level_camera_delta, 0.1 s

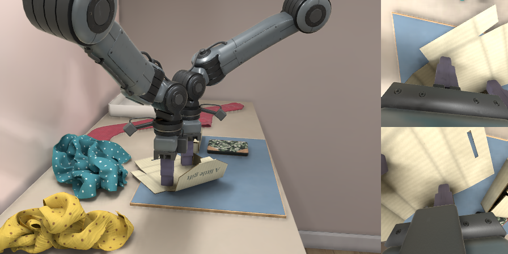R 1 397 886, 0 100 0, -26 0 97, 0. L -44 400 774, 0 100 0, 10 0 100, 0. Base. Camera 422, 1 32 95, 100 -3 0

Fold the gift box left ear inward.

R498500501500503500500 L500508499500500500501 B500500500
